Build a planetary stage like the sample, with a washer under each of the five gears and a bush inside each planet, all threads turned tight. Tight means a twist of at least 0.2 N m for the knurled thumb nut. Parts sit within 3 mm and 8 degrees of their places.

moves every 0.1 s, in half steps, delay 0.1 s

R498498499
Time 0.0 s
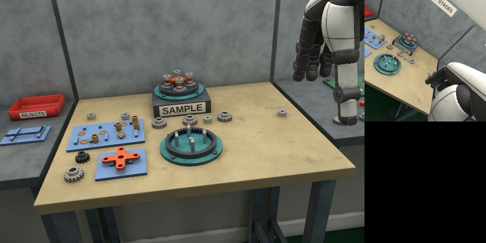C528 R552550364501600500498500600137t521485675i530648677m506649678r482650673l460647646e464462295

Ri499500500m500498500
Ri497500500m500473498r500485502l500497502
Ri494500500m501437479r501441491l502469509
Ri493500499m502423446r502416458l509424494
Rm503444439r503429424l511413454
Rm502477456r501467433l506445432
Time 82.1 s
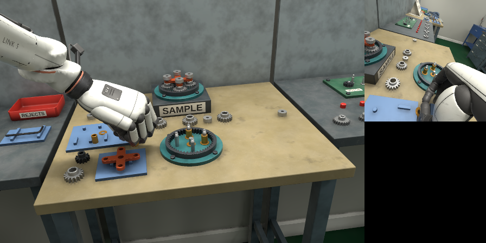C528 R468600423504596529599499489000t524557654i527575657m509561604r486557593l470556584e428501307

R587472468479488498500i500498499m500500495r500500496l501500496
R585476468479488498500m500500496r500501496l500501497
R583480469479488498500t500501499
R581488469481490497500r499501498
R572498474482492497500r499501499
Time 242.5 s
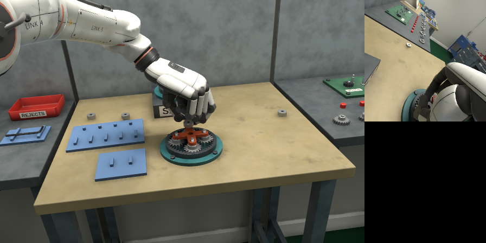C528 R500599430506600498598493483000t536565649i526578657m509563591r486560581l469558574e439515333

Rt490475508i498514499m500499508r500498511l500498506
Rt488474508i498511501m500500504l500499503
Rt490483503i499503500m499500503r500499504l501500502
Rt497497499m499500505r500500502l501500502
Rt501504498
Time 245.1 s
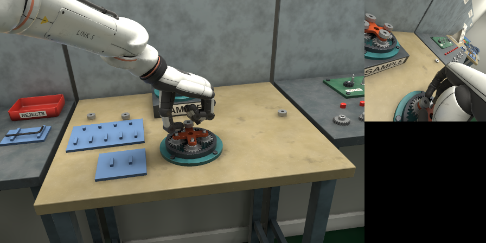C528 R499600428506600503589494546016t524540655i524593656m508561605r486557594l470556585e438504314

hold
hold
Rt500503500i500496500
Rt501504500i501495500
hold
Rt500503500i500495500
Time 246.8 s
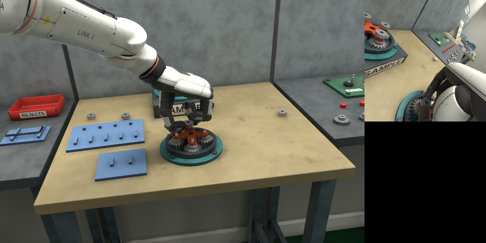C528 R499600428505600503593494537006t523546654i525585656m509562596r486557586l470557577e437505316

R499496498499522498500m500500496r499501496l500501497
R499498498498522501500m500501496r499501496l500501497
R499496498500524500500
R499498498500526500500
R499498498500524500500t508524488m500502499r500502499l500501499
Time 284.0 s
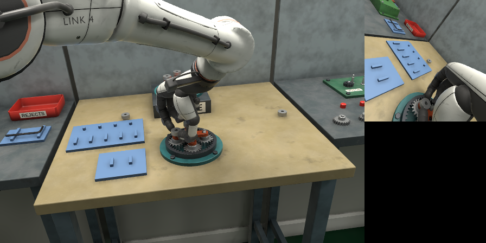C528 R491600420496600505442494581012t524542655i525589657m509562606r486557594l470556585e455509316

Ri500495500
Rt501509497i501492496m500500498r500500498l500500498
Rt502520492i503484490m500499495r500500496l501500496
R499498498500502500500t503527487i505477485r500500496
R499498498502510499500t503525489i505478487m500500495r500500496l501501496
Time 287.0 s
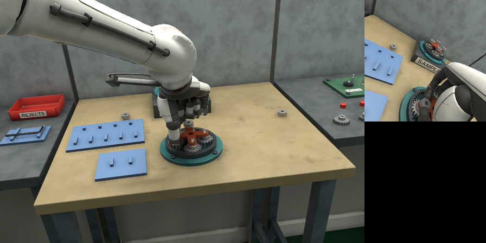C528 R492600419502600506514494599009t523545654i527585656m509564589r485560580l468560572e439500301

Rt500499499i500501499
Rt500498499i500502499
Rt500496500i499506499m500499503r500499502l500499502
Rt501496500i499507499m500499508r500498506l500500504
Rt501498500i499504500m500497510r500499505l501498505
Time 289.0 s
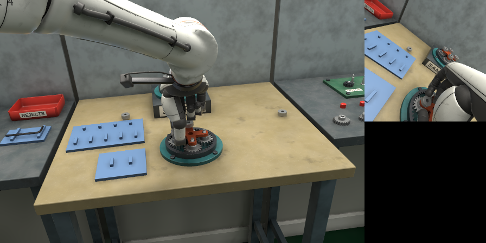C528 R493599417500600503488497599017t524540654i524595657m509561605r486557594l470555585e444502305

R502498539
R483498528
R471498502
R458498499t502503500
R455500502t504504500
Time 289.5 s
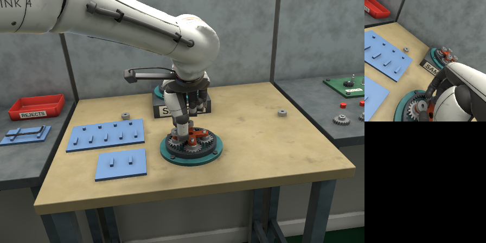C528 R491599421501600503488497599019t521537655i524593657m509561605r486557594l470555585e445503307

R473500476t505506499
R498502449t503507499
R520498466t500501500
R532498497t499499500
R541498507
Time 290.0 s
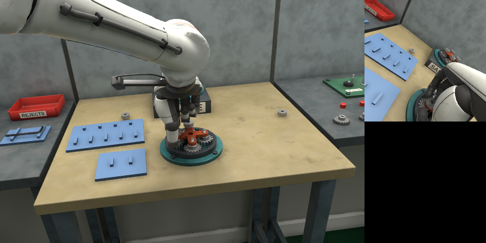C528 R488599416500600503488496599014t526542655i525592656m509561605r486557594l470555585e441501302

R549496505i499502501
R541496522i498502501
R529496540
R497500528
R472500504
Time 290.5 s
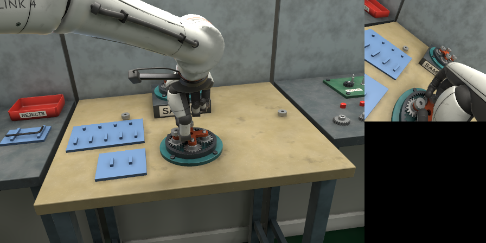C528 R494599422500600503488497599017t524539655i524593657m509561605r486557594l470555585e446503308

R459498501i500499500
R458500505502500501500
R488502495504486501500t503506499
R526504482506472500500t502507498
R531504483505470503500t501505499
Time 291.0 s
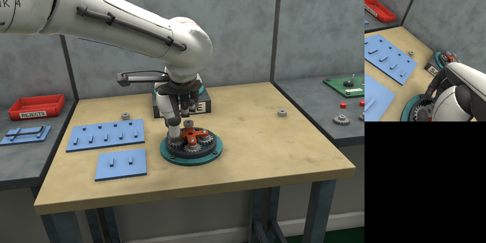C528 R488599421500600505481495598017t525539655i524593657m509561605r486557594l470555585e444502306

R513500494502472501500
R500500500500472500500t499500500
R498498501500472500500t499498500
R500498500499472502500t498498500
R500500500499474502500
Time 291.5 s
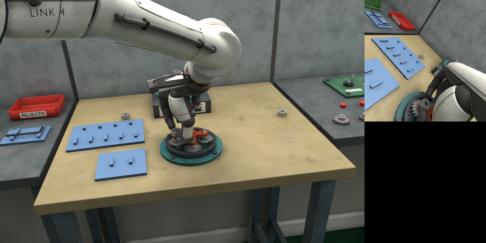C528 R491599420498600506452493588016t525541654i524593657m509561605r486557594l470555585e452506312

R499500498500484500500
R499498498500494500500
hold
hold
Rt500503500i500496499
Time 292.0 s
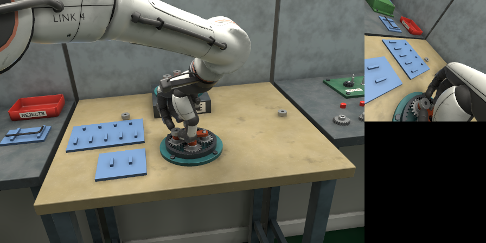C528 R491600420497600506446493584016t524540654i524593657m509561605r486557594l470555585e453508314

Rt501505500i501494499
hold
Rt500499500i500495500
Ri500495500
Rt500502499i500497499
Rt501513495i502488494m500500496r500501497l500501497
Rt502519492i503484490m500499495r500500496l501500496
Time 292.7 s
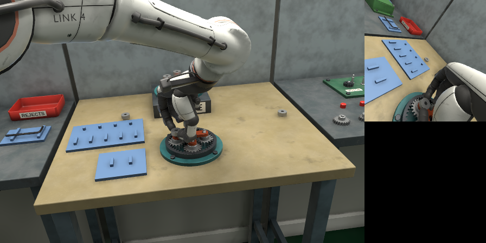C528 R491600420497600506446493584011t524542654i525586657m509561605r486557594l470555585e453508314

R499498496500502500500t502513495i503488494r500500496l501501496
R499498498500508500500t502511496i502489495m500500495r500500496l501501496
R498496499500516500500i502489496m500500495r500500496l501501496
R497496497500520500500t502514495i502487494r500501496
R499498496499522498500t503516494i502485493m500500496r500501496l500501497
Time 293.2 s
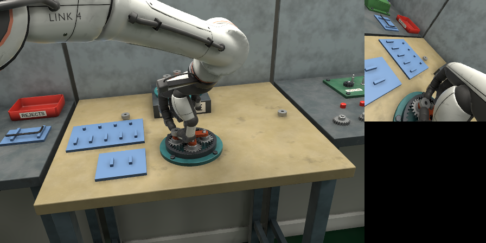C528 R491600420497600506452494587008t523544654i526585656m509561597r486557588l470557579e452507313

R499498498501522498500t504518492i503483491m500500496r500501496l500501497
R497498497502522499500t505520491i504481490m500500496r500501496l500501497
R497498497500522500500t506523490i504479489m500501497r500501496l500501497
R497498497499522498500t507525489i504476487m500502498
R497498497501520498500m500502498r499502498l500501498
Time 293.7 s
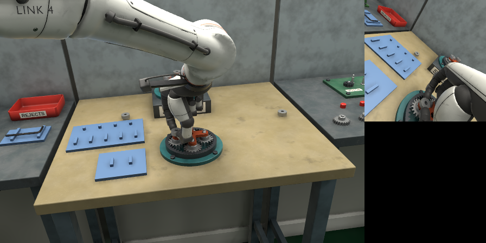C528 R491600420498600506470494595007t521545654i527585656m509561592r486558582l470558574e448504309

R497498497502520499500i505477487m500502498
R497498497500522500500t509525488r499502499
R497498497499522498500
R497498497501516498500
R497498497502510499500
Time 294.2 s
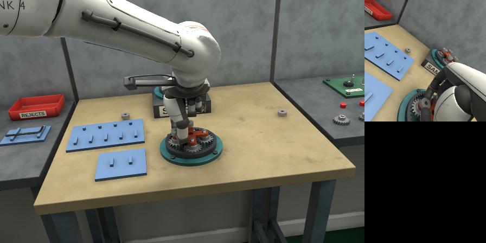C528 R491600420500600506490494599008t520545654i525584656m509564589r485560579l469559572e443502304

R498498499500508500500
R498498499500508500500
R498498499499508498500
R499498498499508498500
R499498498500510500500
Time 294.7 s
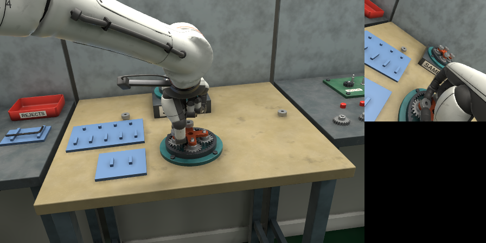C528 R491600420500600506496494600007t520545653i525584656m509564589r485560579l469559572e442501304

R499498498502510499500t511525488i505478488
R499498498502508499500
R499498498500508500500
R499498498499508498500
R499498498500510500500
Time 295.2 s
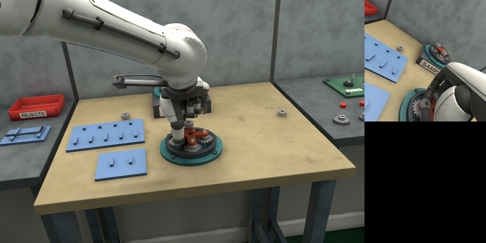C528 R491600420501600506503494600007t519545653i525584656m509564589r485560579l469559572e441501303

R499498498500500500500
hold
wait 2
Rt512526488
Rt511522490i504482491
Rt504510497i501492497
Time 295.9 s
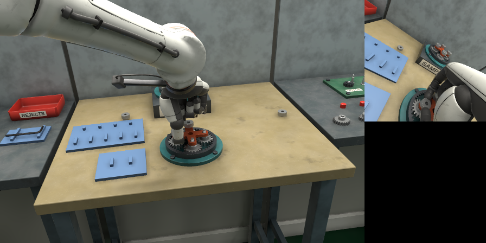C528 R491600420501600506503494600007t520545654i525584656m509564589r485560579l469559572e441501303

Rt499500500i500499500
Rt499499500i499501500
Rt500498499i499501499
Rt501498499i499502499
Rt501496500i499504499m500500501r500500501l500500501
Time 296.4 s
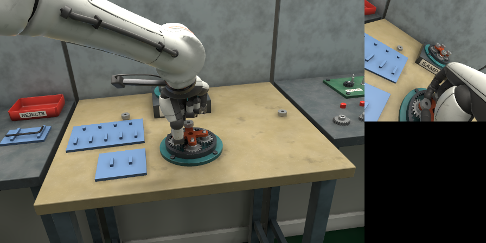C528 R491600420501600506503494600011t519543654i525586656m509564589r485560579l469559572e441501302

Rt503492501i499510500m500499507r501496504l500499502
Rt503494501m500497510r500497509l501497508
Rt503498501i499505501m500498511r500498507l501498505
Rt502501500m500500508l501498507
R499478498m500501506r500500503l501499506
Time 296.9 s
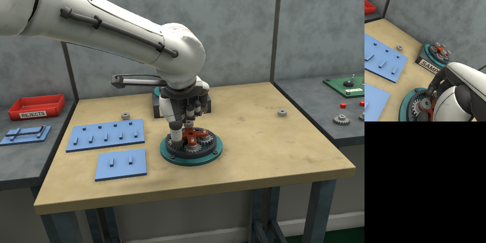C528 R491600420501600506504494600022t522536655i524596656m509561600r486557588l469557578e441501302

R498454501500504500500t501501500r500500503
R485452514500514500500m500500502r500500503
R471466529498526501500r500500503
R459480540498530501500r500500503
R458492543500530500500
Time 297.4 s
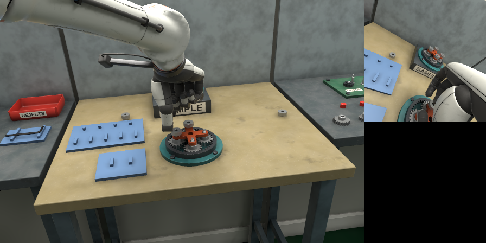C528 R487591424501600505517495598021t524537655i524596656m509562605r486557592l470556584e438500300

R458504543500530500500
R460508542500530500500
R459510540500528500500
R458512543502530499500
R455512546500532500500
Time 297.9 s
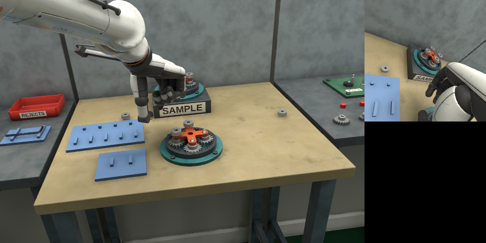C528 R476593436501600504544496590021t524537655i524596656m509562605r486557594l470556584e435501306

R453512548499534498500
R450514553499538498500
R448514554500538500500
R450516553500538500500
R450518551500538500500
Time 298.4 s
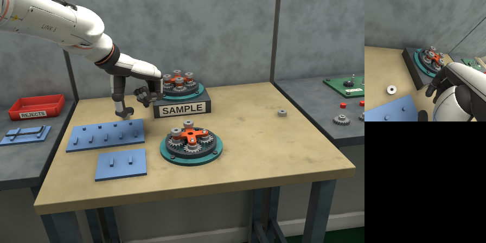C528 R463596450502600503572496569021t524537655i524596656m509562605r486557594l470556584e431506320

R452520551500536500500
R453524548500534500500
R463530537500530500500
R475528523500524500500
R489516511500512500500
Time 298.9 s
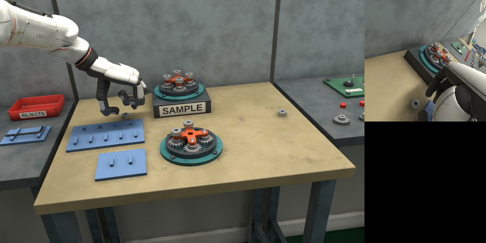C528 R451603463503600502590497543021t524537655i524596656m509562605r486557594l470556584e425519340

hold
R501498498500500500500
hold
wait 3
R503496497
R504496499
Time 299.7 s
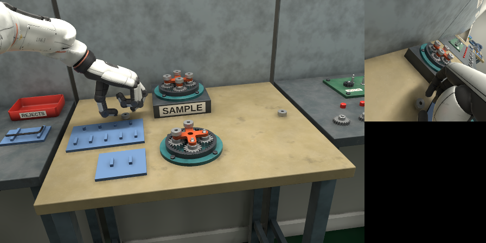C528 R450605464503600502592496539021t524537655i524596656m509562605r486557594l470556584e424522343

hold
hold
hold
R501500498
R501502502
R502506506
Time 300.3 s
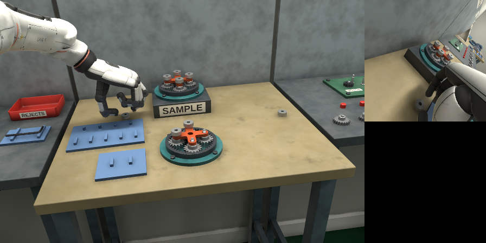C528 R451605464503600502592496539021t524537655i524596656m509562605r486557594l470556584e424522343

R502508506
R501508502
R500508500501498502500
R501508498
R501508498500500500500
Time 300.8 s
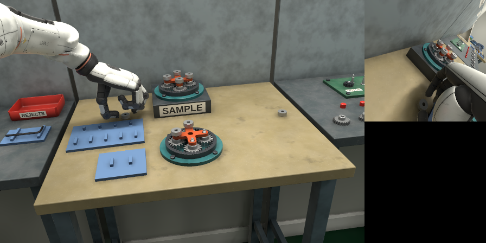C528 R451608465502600501592497540021t524537655i524596656m509562605r486557594l470556584e424524345

R499508498
R499508498
R501506498
hold
hold
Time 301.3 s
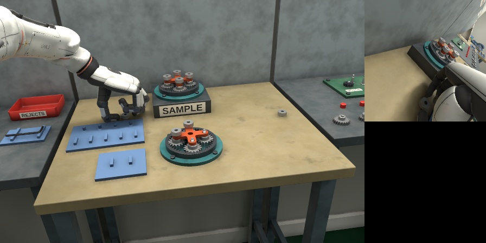C528 R451610465503600501592497540021t524537655i524596656m509562605r486557594l470556584e424524345

hold
Rt501505500i501495500
hold
Ri501495500
Rt500502500i500495500
Ri500495500
Rt500502500i500495500
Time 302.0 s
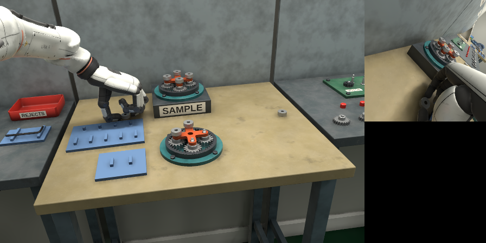C528 R451610465503600501592497540013t525542655i525590657m509562605r486557594l470556584e424524345

Rt500503500i501495500
Rt500499500i500499500
Rt500504498i501495497m500500499r500500499l500500499
Rt501510495i502490494m500500495r500500496l500500496
Rt502515494i503486493l501501496
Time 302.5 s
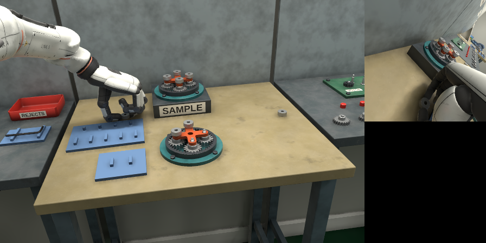C528 R451610465503600501592497540010t524543655i525586657m509562605r486557593l470556584e424524345

Ri502488494m500500495r500500496l501501496
R501486498t502515495i502487494m500500496r500500496l501501497
R503462497500502500500m500500496r500500496l501501497
R514444484500504500500m500500496r500501496l500501497
R538440458500508500500m500500496r500501496l500501497
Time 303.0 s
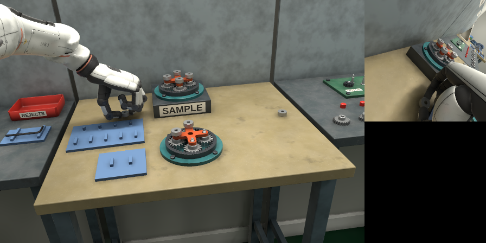C528 R451607465503600501592497539008t525545654i526585656m509562597r486557587l470557578e424524344

R559452434500510500500m500500496r500501496l500501497
R570468423500512500500m500500496r500501496l500501497
R575482417500512500500
R577488417499512498500m500501497r499502498l500501498
R573488418499512498500
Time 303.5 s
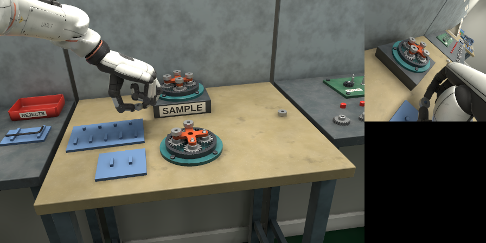C528 R466596448503600502595497531008t525545654i526585656m509562591r486558581l469559573e429512330

R573488418498512499500
R575486417498512499500m500501500r500502499
R573488420498512499500
R575490417499514498500
R571494420499512498500
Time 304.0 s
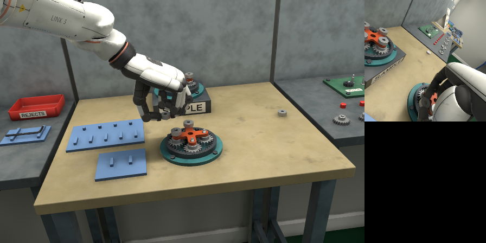C528 R489593424504600502598496519008t525545654i526585656m509564589r486561580l469560572e434503312

R563504429498510499500
R542520451498508499500
R522524475499506498500
R509514489
hold
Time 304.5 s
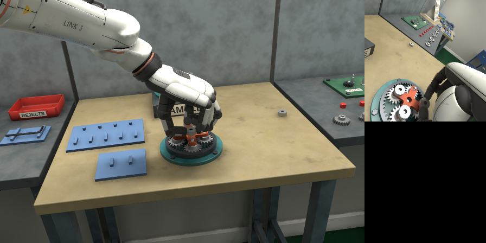C528 R501597410504600502599496511008t525545654i526585656m509564589r486561579l469560572e435501307

R498498499
hold
hold
hold
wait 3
R499500498502500499500
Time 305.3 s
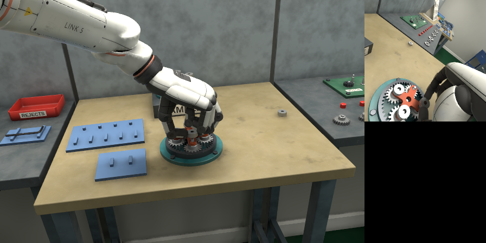C528 R501597410504600501599495511008t525545654i526585656m509564589r486561579l469560572e435501307

R498502499
R499506498
R499508498
R499508498
R499506498
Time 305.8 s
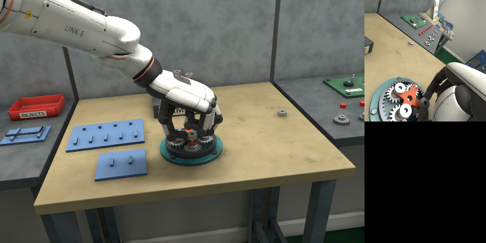C528 R501598410505600502599495511008t525545654i526585656m509564589r486561579l469560572e435501307

hold
hold
R499504498
R499502498
R499498498
R499494498
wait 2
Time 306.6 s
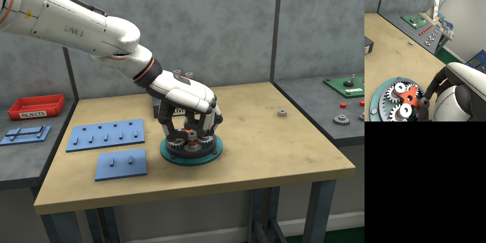C528 R501598410505600502599495511009t525545654i525585656m509564589r486561579l469560572e435501307

Rt501511495i501490496
Rt500504499i500496499
Rt500499500i500501500
Rt500499500
Rt500498499i500502499
Rt500498499i500502499
Rt500496500i500505500m500499502r500499502l500499502
Rm500499508r500500505
Rt500499500m500499508r500498505l501497507
Ri499501500m500500509r500497509l501498504
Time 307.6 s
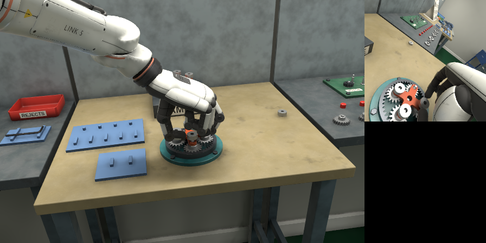C528 R501598410505600502599495511016t525540654i525592656m509563592r486560582l469559574e435501307

R501498496m500500508l501498507
R500502485499500502500m500499507r499501505l501499506
R504506476497500503500t500500501m500500503r500500503
R519504480499500502500m500500502r500500503
R531500491r500499502l500500501
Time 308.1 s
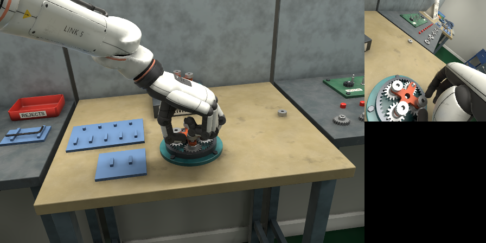C528 R502599407503600501599497511016t525540654i524593656m509562604r486558592l470556583e435501306

R515498510l500500501
R490498530r500499501
R488498541t502502499
R495498541
R477498523t504506498
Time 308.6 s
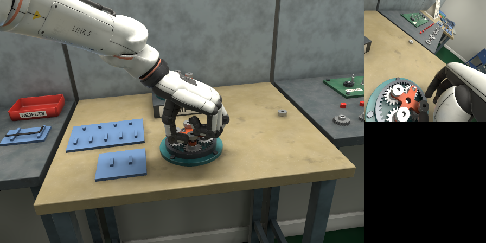C528 R503599412503600501599497512021t522535656i524593656m509562605r486557594l470556585e437503311

R454498500t503507498
R467500480
R493500467
R498502455t500499501
R494500456t499498501
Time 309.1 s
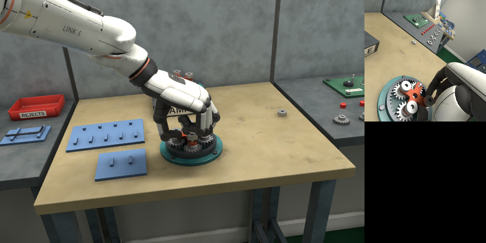C528 R498599410503600501599497512015t526543654i524596657m509562605r486557594l470556585e434501306

R525498477i501495499
R558496500
R539498520t499499500i500499500
R498498532i500501500
R488498539
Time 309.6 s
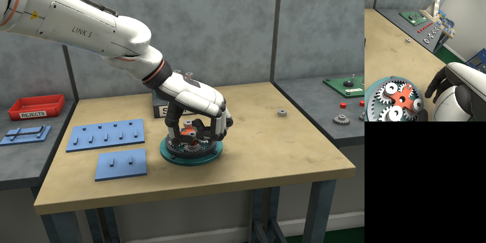C528 R504599408502600501599498511018t521538655i524592656m509562605r486557594l470556585e436502308

R494498539t505504500
R477500523t505506499
R455500502t504507499
R467498480t502503499
R493498467
